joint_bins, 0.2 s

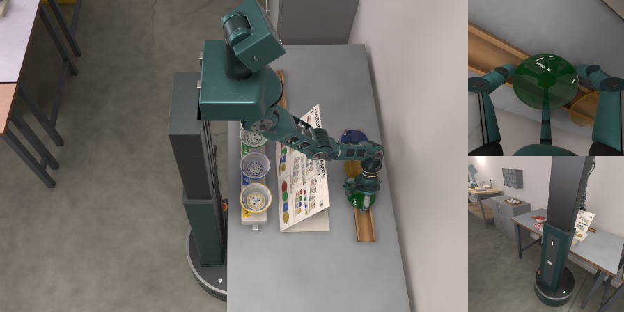R joints -13 31 36 -40 -80 -66, 506 23 25, 1 0 -100, -1 100 0, 112, tips 0 -65 152, 55 32 152, -56 32 152. Torso joints 828. Base. Camera 59 -723 1741, -3 47 -88, 100 2 -3

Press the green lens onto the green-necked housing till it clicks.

128 128 128 128 128 128 164 128 135 129 122 125 129 136 123 129 128 128 128 128
